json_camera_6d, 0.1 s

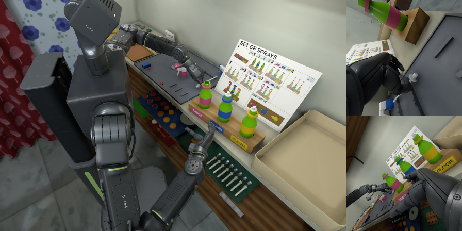R 105 44 841, -34 -66 67, 94 -27 21, 81, tips 13 -10 103, 18 89 104, 3 90 105, -11 90 102, -24 88 86. L 141 -191 1162, 34 49 80, -59 -56 59, 10, tips 14 -23 90, 14 -56 92, 5 -36 62, -8 -34 55, -18 -33 50. Base. Camera 1569, -4 -70 -71
{"right": {"position": [0.105, 0.044, 0.841], "rotation": [-0.039, -0.703, -0.710, 0.939, -0.269, 0.215], "gripper": 0.081, "thumb": [0.013, -0.010, 0.103], "index": [0.018, 0.089, 0.104], "middle": [0.003, 0.090, 0.105], "ring": [-0.011, 0.090, 0.102], "little": [-0.024, 0.088, 0.086]}, "left": {"position": [0.141, -0.191, 1.162], "rotation": [-0.732, 0.674, -0.099, -0.590, -0.555, 0.586], "gripper": 0.010, "thumb": [0.014, -0.023, 0.090], "index": [0.014, -0.056, 0.092], "middle": [0.005, -0.036, 0.062], "ring": [-0.008, -0.034, 0.055], "little": [-0.018, -0.033, 0.050]}, "base": [0.000, 0.000, 0.000]}

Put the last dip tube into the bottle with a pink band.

{"right": {"position": [0.106, 0.044, 0.841], "rotation": [-0.039, -0.703, -0.710, 0.939, -0.269, 0.215], "gripper": 0.081, "thumb": [0.013, -0.010, 0.103], "index": [0.018, 0.089, 0.104], "middle": [0.003, 0.090, 0.105], "ring": [-0.011, 0.090, 0.102], "little": [-0.024, 0.088, 0.086]}, "left": {"position": [0.141, -0.190, 1.165], "rotation": [-0.732, 0.674, -0.100, -0.591, -0.556, 0.585], "gripper": 0.011, "thumb": [0.014, -0.023, 0.090], "index": [0.014, -0.056, 0.091], "middle": [0.005, -0.036, 0.062], "ring": [-0.008, -0.034, 0.055], "little": [-0.018, -0.033, 0.050]}, "base": [0.000, 0.000, 0.000]}
